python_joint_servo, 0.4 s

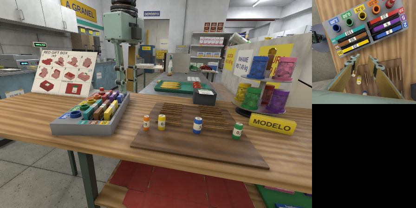R joints 22 32 108 1 40 86, 701 -263 147, 1 1 -100, 95 -32 1, 35. Torso joints 149. Camera 189 -479 275, 92 17 -34, 20 -98 4
arm.servo_j([0.380, 0.555, 1.886, 0.022, 0.694, 1.501])
arm.gripper.move(0.035)
torso.move(0.149)

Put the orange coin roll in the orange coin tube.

arm.servo_j([0.504, 0.548, 1.934, -0.003, 0.660, 1.396])
